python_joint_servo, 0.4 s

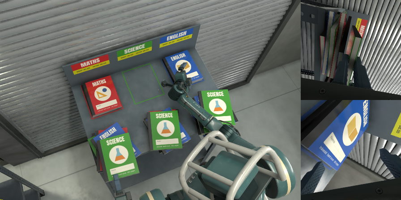R joints 42 0 -31 60 -37 -79 135, 667 -218 955, 60 -62 -50, 66 4 75, 110. L joints -38 72 -39 125 -95 -67 43, 296 300 955, 100 -10 -1, 1 0 100, 12. Torso joints 484. Base. Camera -15 287 2302, 41 -18 -90, -37 -93 2
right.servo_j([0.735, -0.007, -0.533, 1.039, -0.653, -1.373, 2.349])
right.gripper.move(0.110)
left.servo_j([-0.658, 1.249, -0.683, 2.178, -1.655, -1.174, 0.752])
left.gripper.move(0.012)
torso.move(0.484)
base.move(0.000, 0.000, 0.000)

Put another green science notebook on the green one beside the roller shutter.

right.servo_j([0.734, -0.006, -0.533, 1.042, -0.653, -1.374, 2.349])
left.servo_j([-0.693, 1.436, -0.609, 2.365, -1.501, -1.242, 0.684])
left.gripper.move(0.000)
